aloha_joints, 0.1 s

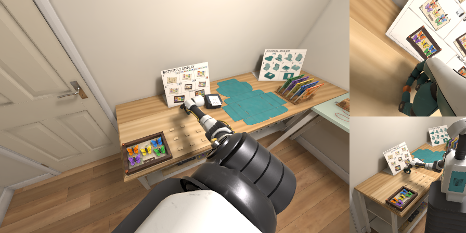R joints 15 40 56 37 -42 4, 449 -613 18, 0 0 -100, 91 -41 0, 5, tips 17 30 106, 19 57 108, 7 44 65, -9 41 58, -21 41 52. Torso joints 439. Base. Head -46 49. Camera 47 -63 739, 46 -47 -75, -72 -70 0
[0.264, 0.705, 0.979, 0.643, -0.730, 0.069, 0.05, 0.017, 0.030, 0.106, 0.019, 0.057, 0.108, 0.007, 0.044, 0.065, -0.009, 0.041, 0.058, -0.021, 0.041, 0.052, 0.439, 0.000, 0.000, 0.000, -0.800, 0.849]

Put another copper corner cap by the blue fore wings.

[0.209, 0.737, 1.125, 0.638, -0.792, 0.140, 0.01, 0.017, 0.032, 0.105, 0.020, 0.053, 0.106, 0.007, 0.044, 0.065, -0.011, 0.042, 0.057, -0.021, 0.041, 0.052, 0.439, 0.000, 0.000, 0.000, -0.799, 0.849]
